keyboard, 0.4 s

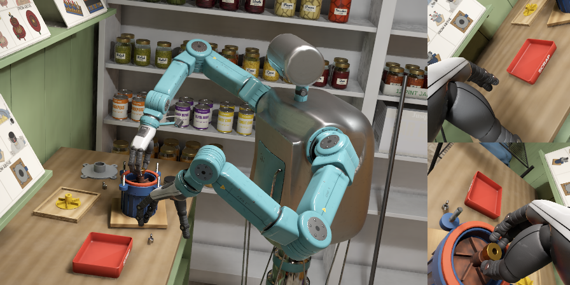R -164 732 1683, 0 100 0, -43 0 -90, 28, tips 15 25 125, 24 69 125, 6 68 126. L -54 672 1213, 0 100 0, 89 0 -45, 96, tips 15 12 123, 21 -106 124, 4 -106 125. Base. Camera 1760, 3 35 94, 100 -9 0

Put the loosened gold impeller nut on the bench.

R> e25 l1
